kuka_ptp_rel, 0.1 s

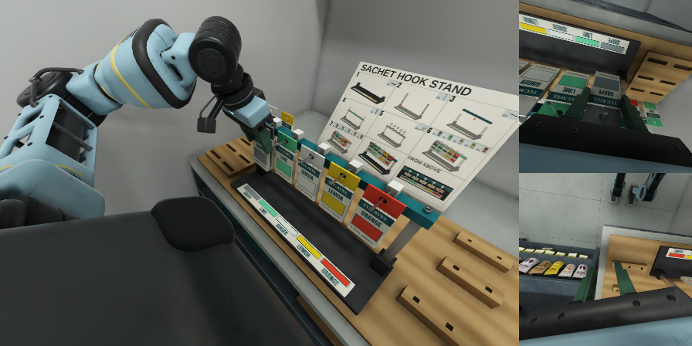R joints 120 38 -61 120 -73 115 -114, 393 -163 1070, 0 0 -100, -34 94 0, 32. L joints 136 84 -85 130 90 -90 45, 425 381 1039, 39 -1 -92, 2 100 0, 54. Torso joints 388. Base. Head 51 41. Camera 174 66 1299, 47 58 -66, 78 -63 0

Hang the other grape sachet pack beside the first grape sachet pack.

L: PTP_REL {A1 -0.09, A2 -0.07, A3 0.01, A4 -0.05, A5 -0.06, A6 0.05, A7 0.01}
L: GRIP(44.0)
